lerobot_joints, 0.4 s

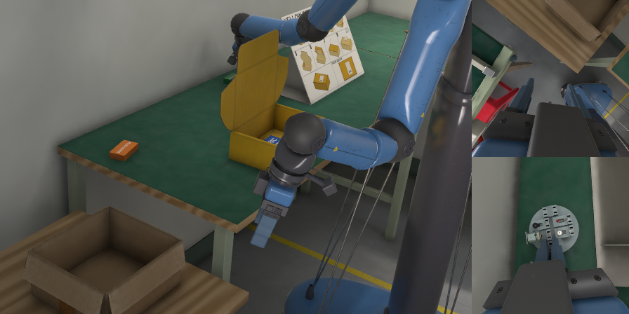R joints 55 29 53 -33 -70 74, 313 -746 40, -29 -48 -83, -86 52 0, 9. L joints 38 12 103 12 -105 -47, 461 454 142, 25 -7 -97, -24 -97 1, 64. Torso joints 741. Base. Camera 687 1548 870, -13 -88 -46, -99 11 8
{"right_j1.pos": 55.0, "right_j2.pos": 28.9, "right_j3.pos": 53.1, "right_j4.pos": -33.0, "right_j5.pos": -70.1, "right_j6.pos": 74.4, "right_grip.pos": 10, "left_j1.pos": 38.0, "left_j2.pos": 11.5, "left_j3.pos": 103.5, "left_j4.pos": 12.5, "left_j5.pos": -105.5, "left_j6.pos": -47.4, "left_grip.pos": 68, "t1.pos": 741.3, "forward.pos": 0.0, "left.pos": 0.0, "turn_left.pos": 0.0}

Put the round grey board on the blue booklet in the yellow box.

{"right_j1.pos": 55.0, "right_j2.pos": 28.4, "right_j3.pos": 54.1, "right_j4.pos": -33.0, "right_j5.pos": -70.3, "right_j6.pos": 74.2, "right_grip.pos": 7, "left_j1.pos": 38.0, "left_j2.pos": 11.5, "left_j3.pos": 103.5, "left_j4.pos": 12.5, "left_j5.pos": -105.5, "left_j6.pos": -47.5, "left_grip.pos": 68, "t1.pos": 741.2, "forward.pos": -0.1, "left.pos": -0.1, "turn_left.pos": 0.0}
